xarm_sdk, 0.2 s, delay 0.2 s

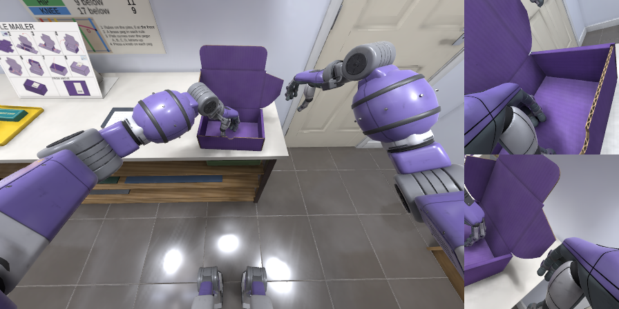R 614 -220 144, 9 5 -99, 88 46 11, 44, tips 15 17 124, 21 77 126, 4 76 126, -13 77 122. L 586 12 19, -6 4 -100, -78 62 7, 43, tips 15 -17 124, 21 -75 125, 4 -76 125, -12 -77 121. Base. Head 0 56. Camera 159 0 491, 56 0 -83, 0 -100 0
right.set_servo_cartesian([614.3, -219.8, 144.1, 174.0, -0.1, 117.3])
right.set_gripper_position(393)
right.move_thumb(15.0, 17.1, 124.3)
right.move_index(21.1, 76.5, 125.6)
right.move_middle(4.2, 76.4, 125.6)
right.move_ring(-12.6, 76.7, 121.9)
left.set_servo_cartesian([586.2, 11.7, 19.0, 176.1, -0.4, -128.5])
left.set_gripper_position(384)
left.move_thumb(14.8, -17.0, 124.2)
left.move_index(21.3, -75.2, 124.9)
left.move_middle(3.8, -75.6, 124.9)
left.move_ring(-12.4, -77.0, 121.5)
base.move(0.0, 0.0, 0.0)
head.move(0.0, 56.0)

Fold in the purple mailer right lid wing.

right.set_servo_cartesian([648.3, -189.4, 142.2, 172.0, 0.1, 116.6])
right.set_gripper_position(394)
right.move_thumb(15.2, 17.7, 124.9)
right.move_index(21.2, 77.1, 125.8)
right.move_middle(4.3, 77.1, 125.1)
left.set_servo_cartesian([585.2, 13.7, 5.0, 176.1, -0.4, -128.3])
left.set_gripper_position(397)
left.move_index(21.2, -76.5, 125.4)
left.move_middle(3.8, -77.6, 125.2)
